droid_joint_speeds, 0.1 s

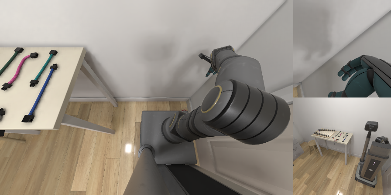R joints 26 -10 -2 128 -35 34 56, 365 -221 696, -1 0 -100, 49 -87 0, 36, tips 13 15 104, 18 64 106, 4 63 105. Torso joints 217. Base. Head 0 66. Camera -1 158 1166, 41 0 -91, 0 -100 0

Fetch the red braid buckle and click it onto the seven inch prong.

[0.01, 0.01, 0.03, -0.06, 0.04, 0.05, -0.04, 0.55, 0.000, 0.000, 0.000, 0.000, 0.000, 0.000, 0.000, 0.000, 0.000, -0.092, 0.000, 0.000, 0.00, 0.00, 0.00]
